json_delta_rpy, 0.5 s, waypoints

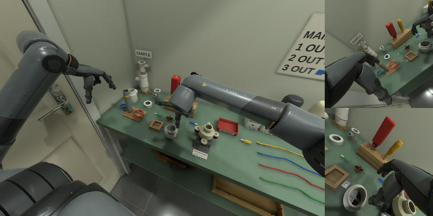R 536 168 98, 0 0 -100, 100 8 0, 74, tips 17 1 123, 28 92 125, 6 92 124, -13 40 67. L 373 467 250, 0 0 -100, -100 0 0, 96, tips 17 13 122, 29 -106 123, 6 -107 125, -13 -40 67. Base. Camera 124 41 541, 65 37 -66, 49 -87 0

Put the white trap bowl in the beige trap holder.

{"right": {"position": {"x": -44.5, "y": 24.2, "z": -0.1}, "rotation": {"roll": -0.1, "pitch": 0.0, "yaw": 0.0}, "thumb": {"thumb_x": 0.1, "thumb_y": -0.2, "thumb_z": 0.0}, "index": {"index_x": -0.3, "index_y": 0.2, "index_z": 0.0}, "middle": {"middle_x": 0.0, "middle_y": 0.2, "middle_z": 0.0}, "ring": {"ring_x": 0.0, "ring_y": 0.2, "ring_z": 0.6}}, "left": {"position": {"x": -0.4, "y": 0.3, "z": 0.0}, "thumb": {"thumb_x": 0.0, "thumb_y": -0.3, "thumb_z": 0.1}, "ring": {"ring_x": 0.0, "ring_y": 0.0, "ring_z": -0.1}}}
